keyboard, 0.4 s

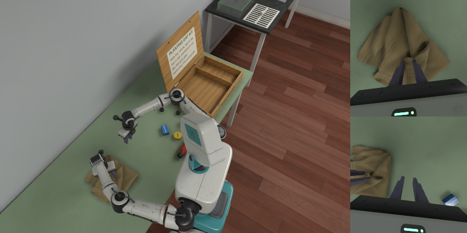R -299 1478 868, -14 99 2, 53 6 84, 30. L -394 1579 654, 11 99 4, 95 -12 30, 30. Base. Camera 1621, 0 81 58, 100 0 0

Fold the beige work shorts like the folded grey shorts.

L> a2 f14 s1
